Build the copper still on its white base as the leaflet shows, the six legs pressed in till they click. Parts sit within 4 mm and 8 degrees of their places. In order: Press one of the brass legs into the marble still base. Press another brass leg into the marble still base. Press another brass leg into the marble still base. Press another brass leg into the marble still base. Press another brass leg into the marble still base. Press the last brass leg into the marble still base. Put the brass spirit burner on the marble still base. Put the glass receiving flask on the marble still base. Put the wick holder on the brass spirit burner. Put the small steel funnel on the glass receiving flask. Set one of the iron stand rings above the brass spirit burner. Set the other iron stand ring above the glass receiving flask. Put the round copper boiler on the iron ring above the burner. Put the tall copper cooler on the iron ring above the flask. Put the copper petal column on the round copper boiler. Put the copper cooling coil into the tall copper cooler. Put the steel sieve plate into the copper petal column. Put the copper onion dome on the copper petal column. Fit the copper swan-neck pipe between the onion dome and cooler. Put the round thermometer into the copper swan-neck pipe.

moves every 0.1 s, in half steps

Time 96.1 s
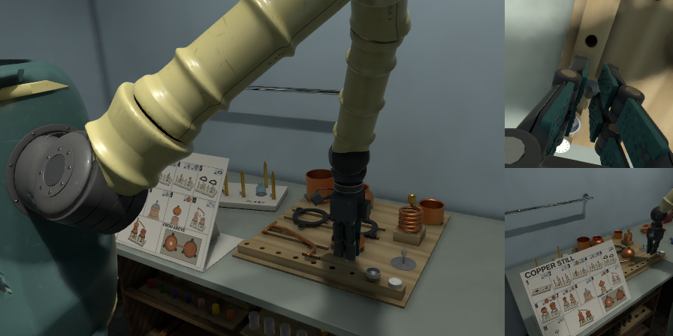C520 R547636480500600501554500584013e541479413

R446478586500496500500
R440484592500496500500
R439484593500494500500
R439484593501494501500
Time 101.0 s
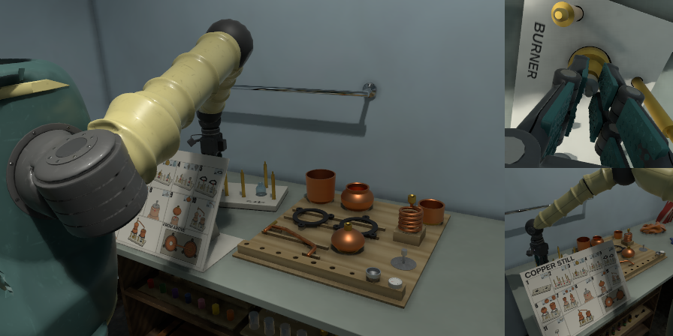C520 R457638619499600500530501595013e484520518

R500510500
R500508500
R500504500
hold
hold
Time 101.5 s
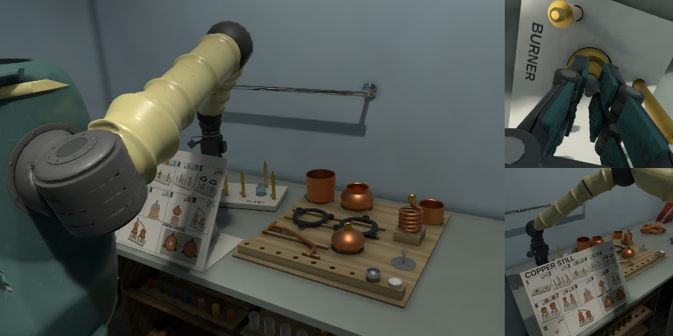C520 R457639619499600500530501595013e484521518

R500500500499500499517
hold
R500500500500500500500
hold
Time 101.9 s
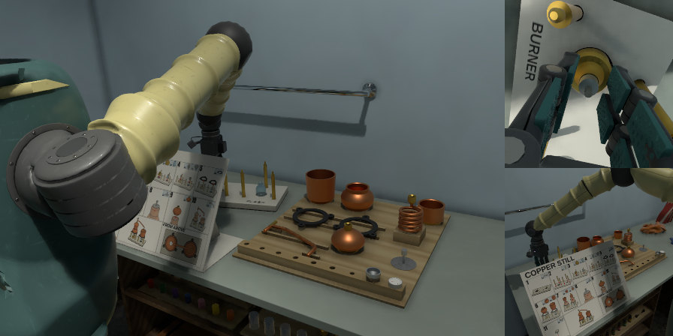C520 R457640619500600499530501595030e484522519

hold
hold
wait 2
R499474499
R500446497500500500516
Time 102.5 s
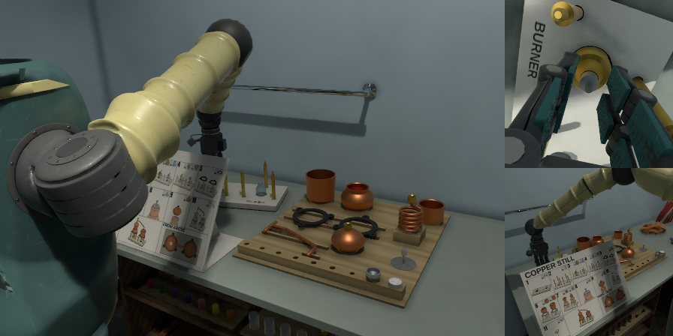C520 R457636619500600499530501595030e484520518

R504422493
R511414483500502500500
R525430463e531442463
R540456442499502501500
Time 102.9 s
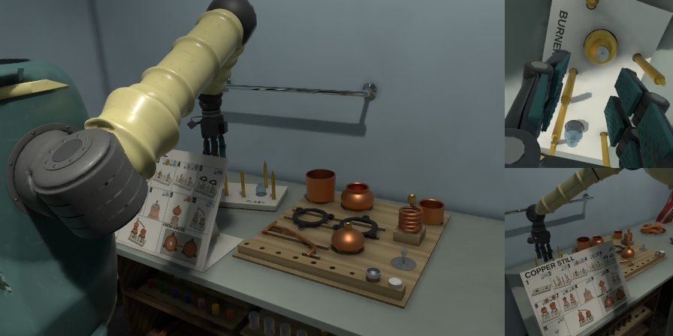C520 R461620613500600500531500595046e487507512

R552480425499504501500
R560494414500504500500
R561500409500504500500
R561502409497506500500e555460439
